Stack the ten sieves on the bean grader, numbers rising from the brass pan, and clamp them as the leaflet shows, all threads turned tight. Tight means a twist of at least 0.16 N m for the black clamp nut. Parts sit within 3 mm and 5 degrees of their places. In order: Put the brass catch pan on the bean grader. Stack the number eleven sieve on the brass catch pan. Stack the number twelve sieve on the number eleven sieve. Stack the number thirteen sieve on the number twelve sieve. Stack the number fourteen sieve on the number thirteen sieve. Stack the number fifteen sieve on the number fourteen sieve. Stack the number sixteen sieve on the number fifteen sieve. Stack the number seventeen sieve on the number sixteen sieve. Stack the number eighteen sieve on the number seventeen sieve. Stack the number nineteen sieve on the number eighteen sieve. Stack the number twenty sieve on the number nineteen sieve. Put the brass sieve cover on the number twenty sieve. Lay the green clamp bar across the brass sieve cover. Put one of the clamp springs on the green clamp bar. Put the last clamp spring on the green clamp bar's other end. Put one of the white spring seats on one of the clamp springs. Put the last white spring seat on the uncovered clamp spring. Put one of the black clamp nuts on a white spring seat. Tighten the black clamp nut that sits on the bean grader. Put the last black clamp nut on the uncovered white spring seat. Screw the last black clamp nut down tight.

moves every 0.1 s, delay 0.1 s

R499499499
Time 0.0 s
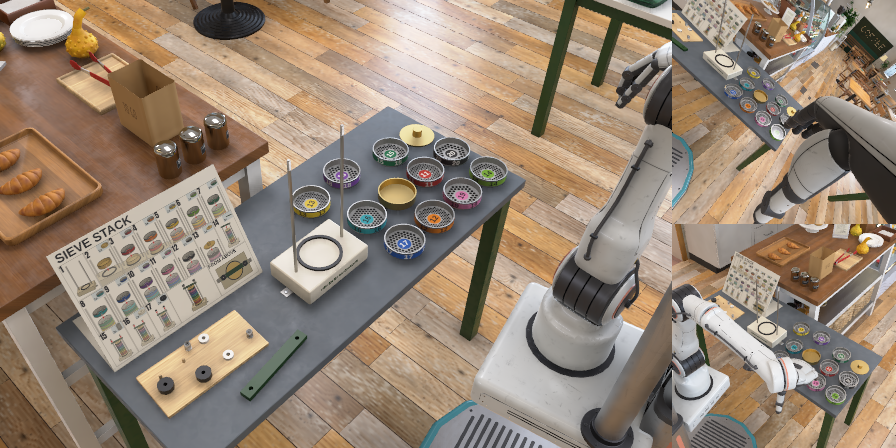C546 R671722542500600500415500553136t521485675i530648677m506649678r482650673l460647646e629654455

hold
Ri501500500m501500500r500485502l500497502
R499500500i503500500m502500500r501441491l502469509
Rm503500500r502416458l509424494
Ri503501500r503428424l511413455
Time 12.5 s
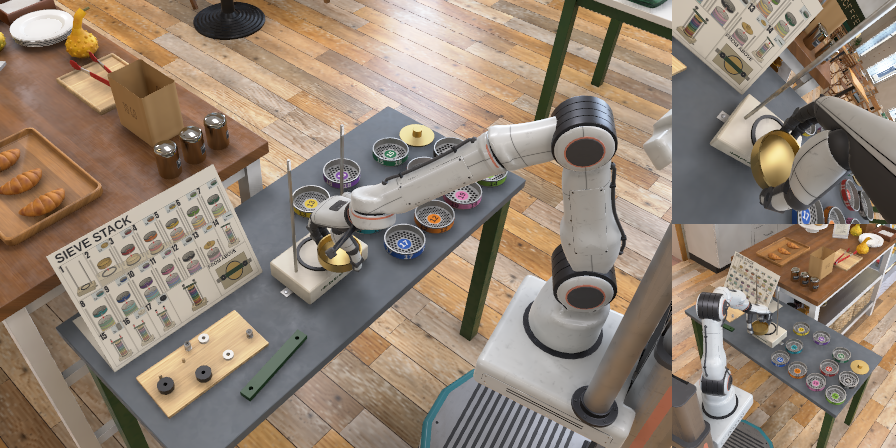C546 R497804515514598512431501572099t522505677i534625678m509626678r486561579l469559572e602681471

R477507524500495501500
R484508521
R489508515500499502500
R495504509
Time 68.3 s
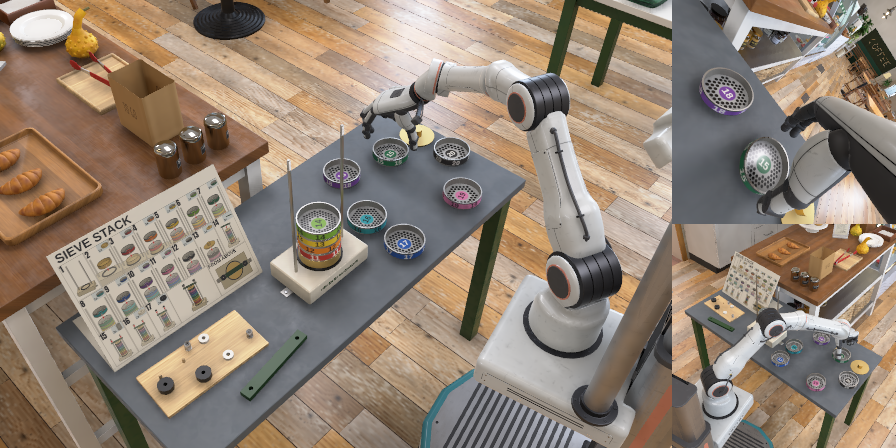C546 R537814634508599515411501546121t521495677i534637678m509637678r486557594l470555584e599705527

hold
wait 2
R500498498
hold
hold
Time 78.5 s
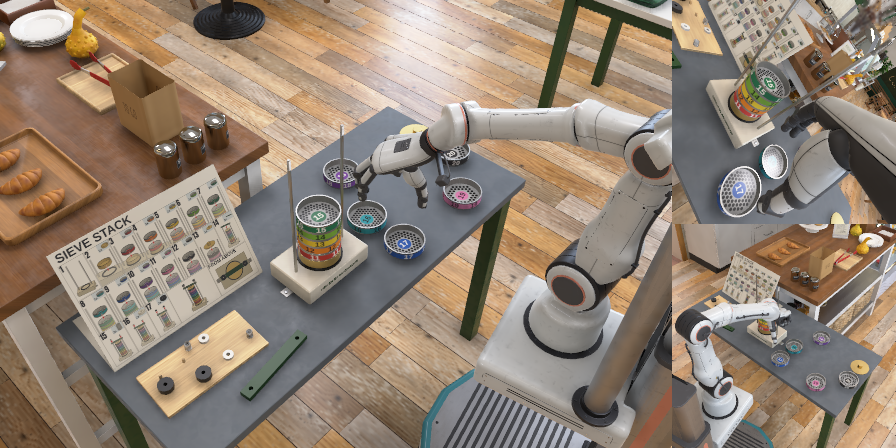C546 R531784542504599516403500524120t521496677i533637678m509637678r486557594l469556585e629679461

R486528531501492500500
R483530531501490501500
R480533532501488501500
R481534528502488501500
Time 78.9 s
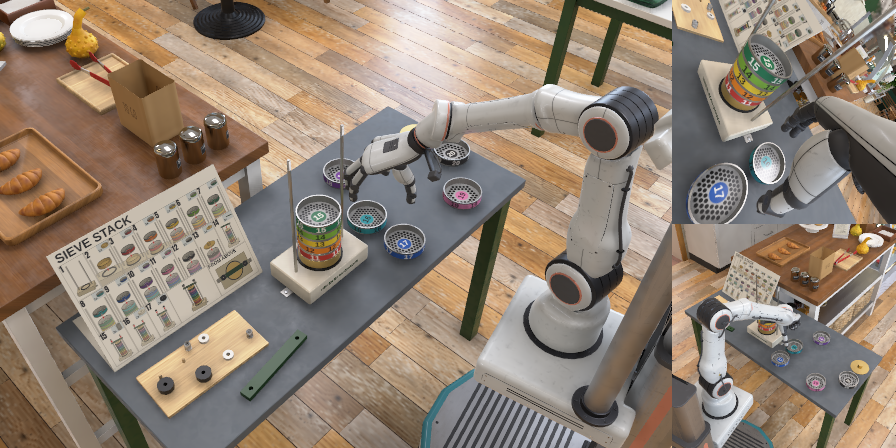C546 R525797556503599516401501513120t521496677i533637678m509637678r486557594l469556585e614679478

R485533522501489501500
R491527512501493501500
R495518504501497502500
R498508500
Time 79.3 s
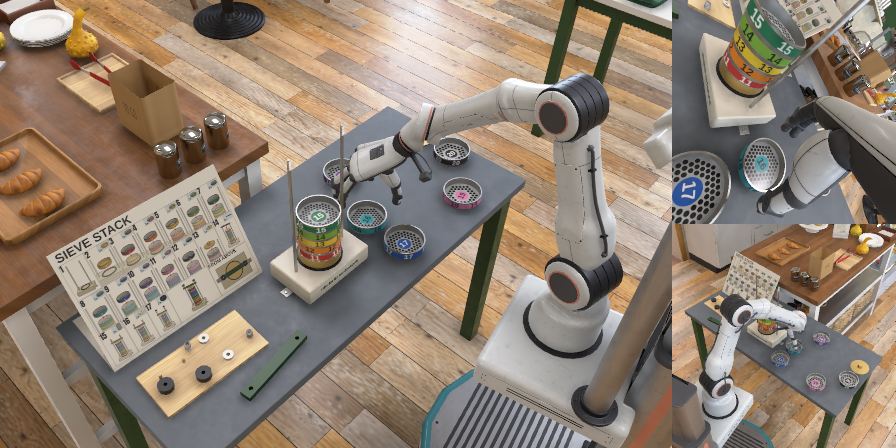C546 R519811565501599516400501498120t521496677i533637678m509637678r486557594l469556585e603685495

R500502499501499501500
hold
hold
hold
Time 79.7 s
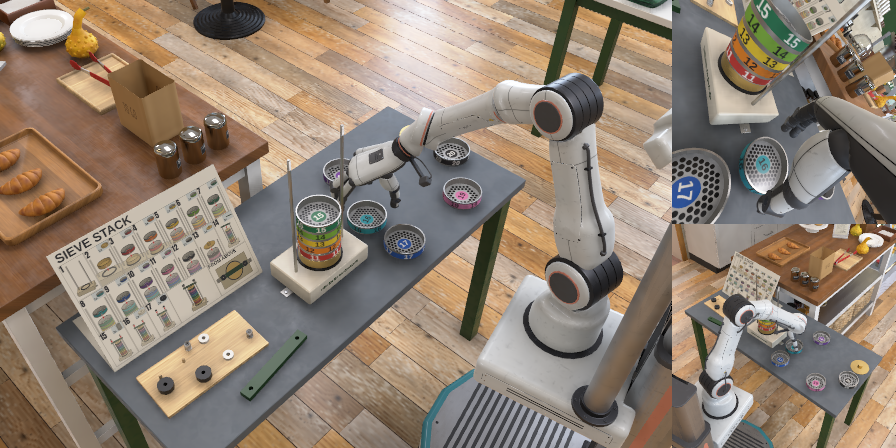C546 R518814566499599517400500496120t521496677i533637678m509637678r486557594l469556585e602686496

hold
hold
R500499498
hold
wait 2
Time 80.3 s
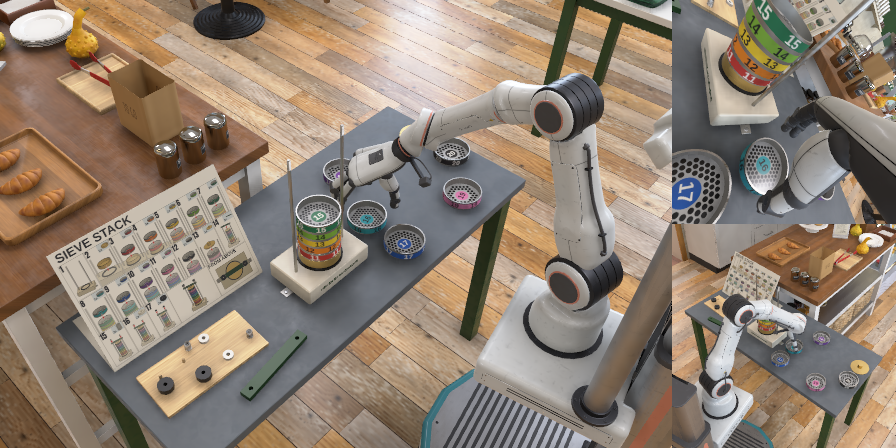C546 R518814565499598517400500496120t521496677i533637678m509637678r486557594l469556585e602686496

R501506500
R501513501t500502500i500498500m500497500
R502519501t500508500i500493500m500492500
R501521501t500512500i500489500m500488500
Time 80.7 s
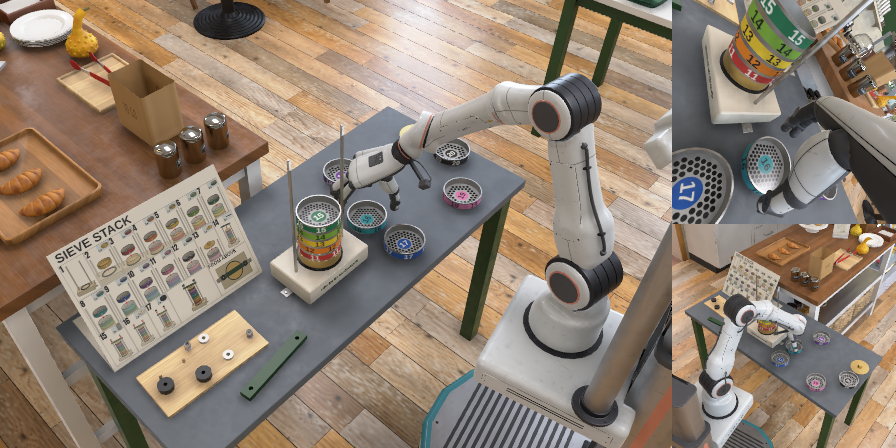C546 R518817565499599517400500496119t521496677i533637678m509637678r486557594l469556585e601686497

R501519500t500511500i500490500m500488500
R501513499t500504500i500491500m500495500
R501507499t500502500i500501500m500499500
Rt501508500i500499500m500497499r500501498l501500498
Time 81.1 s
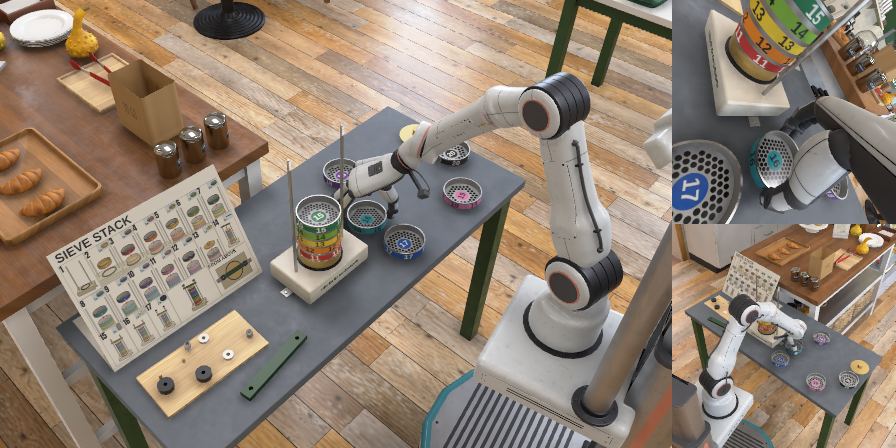C546 R518824566499599517400500496100t521505677i533626678m509626678r486557594l469556585e598689501

Rt501515500i500497500m500494499r500500496l501501496
Rt501516500i500494500m500493499r500500496
Rt500517500i500492500m500490499r500500496l501501496
Rr500500496l501501497
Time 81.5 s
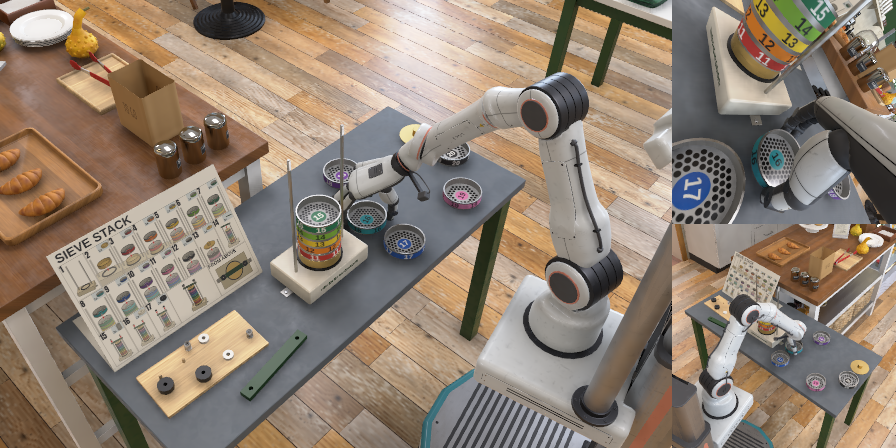C546 R518825566499599517400500496099t522507676i534627678m509627678r486557590l470556581e597689502

Ri499492500r500500496l501501497
Rr500501496l500501497
R501497500t501517500r500501496l500500497
R500490500r499501496l500501497
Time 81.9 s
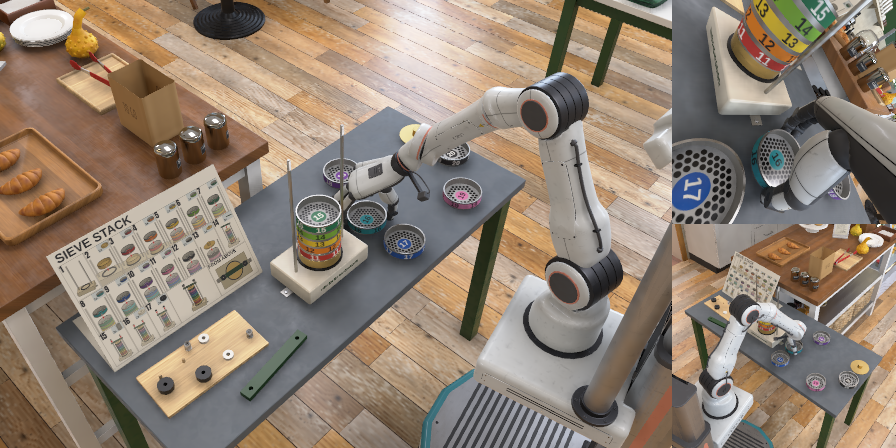C546 R518825566499598517400500496098t521507676i533626678m509626677r486557586l470558577e597689502

R498480500500501500500
R493468500500502500500r499501497l500501497
R488459500500504500500
R481454500500505500500
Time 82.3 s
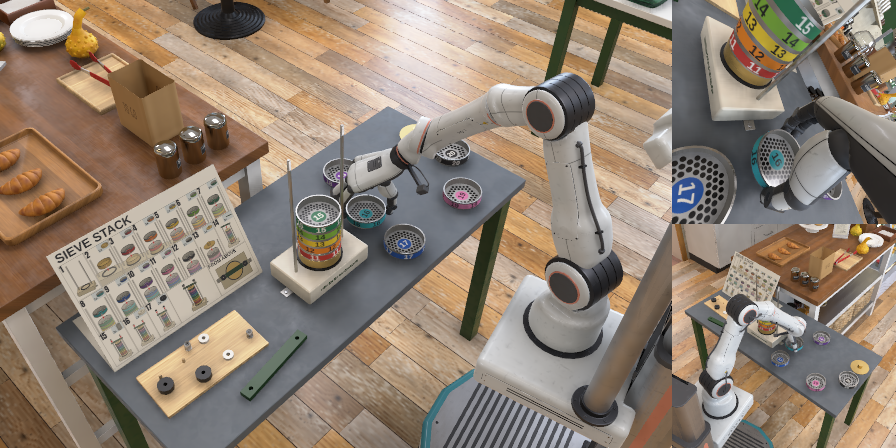C546 R517818566499598517400500497098t521507676i533626678m509626677r486558582l469559574e600687498

R476453501500507500500r500502499l500501499
R473453502500508499500
R472453502500508500500
R472454502500508500500
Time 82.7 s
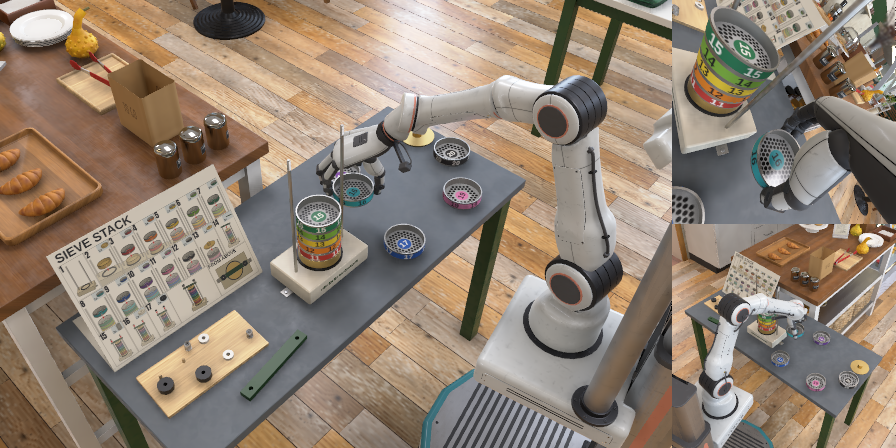C546 R507798567501598518400500507098t521507676i533626678m509626677r486560580l469560572e602684491

R471453502500509500500
R469453502500510500500
R469456500500511501500
R469460496501511501500
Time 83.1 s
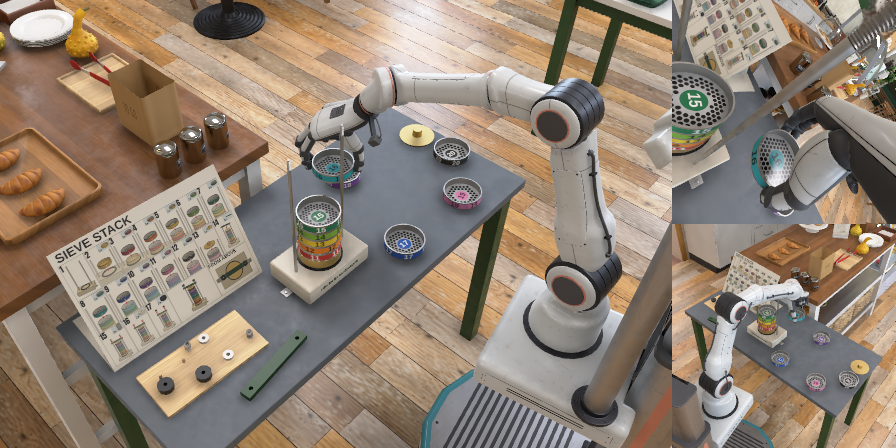C546 R494778568504599517402501521098t521507676i533626678m509626677r486560580l469560572e599684489

R470466491501510500500
R473475482500510500500
R477482474500510501500
R483489464501509501500
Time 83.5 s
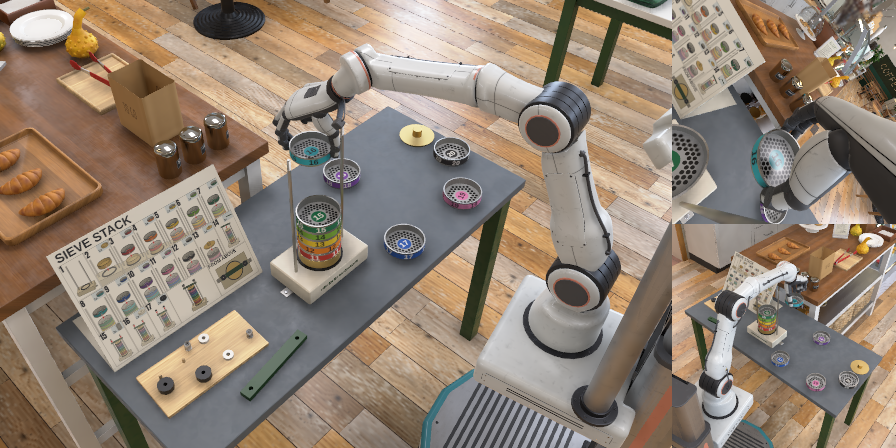C546 R481764564507599515407501536098t521507676i533626678m509626677r486560580l469560572e594685488

R488494458501510500500
R496499454501511500500
R503503454500511500500
R513508458500511500500
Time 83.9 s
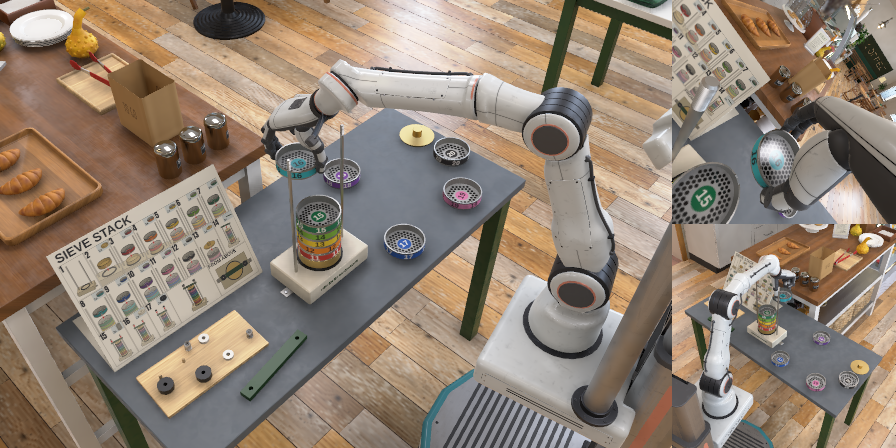C546 R475762546509598515414500550098t521507676i533626678m509626677r486560580l469560572e595684481

R519512463500511500500
R523515470499509499500
R523516476499508499500
R516515486499506499500
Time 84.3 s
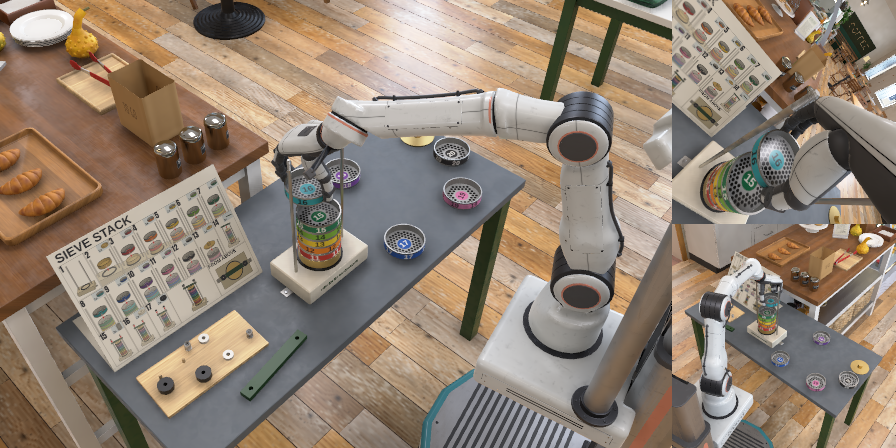C546 R482766530510598514422499563098t522507676i533626678m509626677r486560580l469560572e602681474

R510513493499504499500
R504507498
R502502500
hold
